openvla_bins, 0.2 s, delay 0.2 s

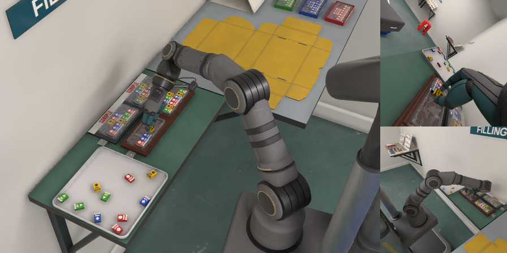R -115 -1 1369, -22 77 60, -43 48 -77, 5, tips 13 27 104, 13 52 105, 6 37 56. Base. Camera 1829, 1 -69 -72

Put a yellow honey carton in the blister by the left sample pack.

128 129 129 126 129 129 0 128 128 128 128 128 128 128 128 128 128 128 128
